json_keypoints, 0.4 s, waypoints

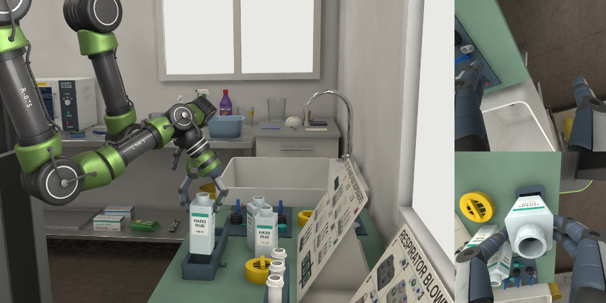R 392 126 191, -6 5 -100, -100 0 6, 53, tips 0 -35 145, 12 35 146, -12 35 146. L 231 627 165, 0 0 -100, -91 43 0, 126, tips 0 75 145, 12 -74 147, -12 -74 147. Base. Camera 667 -1071 592, -17 96 -20, 99 17 -2
{"right": {"points": [399.0, 120.3, 310.1, 428.3, 126.4, 188.3, 355.5, 126.5, 192.7], "thumb": [0.0, -34.8, 145.0], "index": [11.5, 35.2, 146.4], "middle": [-11.5, 35.2, 146.4]}, "left": {"points": [231.5, 626.5, 284.8, 165.3, 657.8, 164.9, 297.5, 595.6, 164.7], "thumb": [0.0, 75.2, 145.4], "index": [11.5, -74.1, 146.5], "middle": [-11.5, -74.1, 146.5]}, "base": [0.0, 0.0, 0.000]}

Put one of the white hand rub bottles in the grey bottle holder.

{"right": {"points": [394.1, 132.1, 302.9, 414.9, 140.0, 181.5, 357.1, 138.5, 185.3], "thumb": [0.0, -22.3, 142.5], "index": [11.5, 23.5, 144.4], "middle": [-11.5, 23.5, 144.4]}, "left": {"points": [231.5, 626.2, 285.0, 165.3, 657.4, 165.1, 297.5, 595.3, 164.9]}}
